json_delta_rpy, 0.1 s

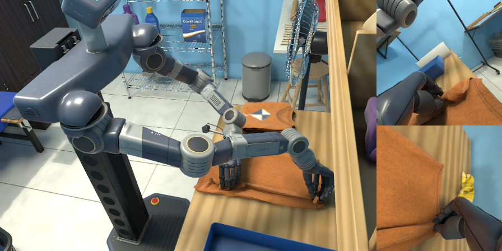R 709 -34 27, 13 -48 -87, 64 71 -29, 0, tips 14 42 124, 22 52 126, 3 50 126, -12 47 122, -28 49 109. L 410 -48 30, 2 -44 -90, -9 89 -44, 0, tips 14 -40 125, 21 -55 127, 2 -55 126, -12 -48 122, -28 -49 110. Base. Camera 605 -729 922, -30 70 -65, 95 30 -12

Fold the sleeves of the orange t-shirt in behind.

{"right": {"position": {"x": 0.1, "y": 1.3, "z": -0.4}}, "left": {"position": {"x": 0.3, "y": -1.8, "z": 0.1}, "rotation": {"roll": 0.3, "pitch": 0.0, "yaw": 0.2}}}
